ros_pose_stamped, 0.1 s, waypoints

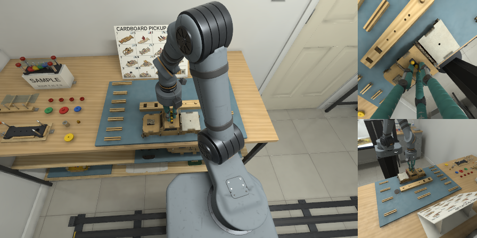R 455 177 116, 0 0 -100, 0 -100 0, 20. Base. Camera 10 164 775, 54 -3 -84, -6 -100 0
pose: {position: {x: 0.4548, y: 0.1768, z: 0.1162}, orientation: {x: -1.000, y: 0.002, z: 0.000, w: 0.000}}
gripper: {position: 0.0201}
base: {forward: 0.0000, left: 0.0000, turn_left: 0.000}

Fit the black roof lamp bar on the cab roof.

pose: {position: {x: 0.4555, y: 0.1770, z: 0.1151}, orientation: {x: -1.000, y: 0.002, z: 0.000, w: 0.000}}
gripper: {position: 0.0303}
base: {forward: 0.0000, left: 0.0001, turn_left: 0.000}
